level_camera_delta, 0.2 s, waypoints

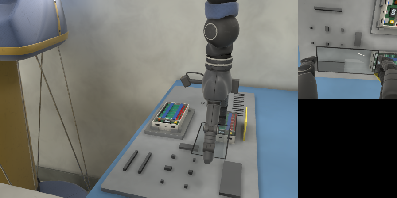R 162 355 665, 1 100 1, 30 -1 95, 152, tips 0 -100 173, 15 97 174, -15 96 174. Base. Camera 433, 0 36 93, 100 0 0

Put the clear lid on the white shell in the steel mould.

R483499549500500501500t500501501i500500500m500500500 B500500500
